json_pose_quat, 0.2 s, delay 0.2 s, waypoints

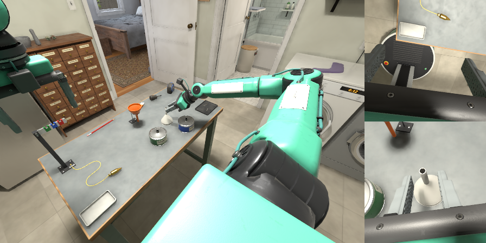R 587 -556 100, 72 31 -62, 41 -91 1, 35. L 544 -93 366, 0 0 -100, 0 -100 0, 110. Camera 108 -69 597, 47 -59 -66, -78 -63 0
{"right": {"position": [0.587, -0.556, 0.100], "rotation": [0.087, -0.881, -0.189, -0.426], "gripper": 0.035}, "left": {"position": [0.544, -0.093, 0.366], "rotation": [0.001, -1.000, 0.000, 0.001], "gripper": 0.110}}

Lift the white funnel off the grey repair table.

{"right": {"position": [0.612, -0.544, 0.078], "rotation": [0.087, -0.881, -0.196, -0.422], "gripper": 0.030}}
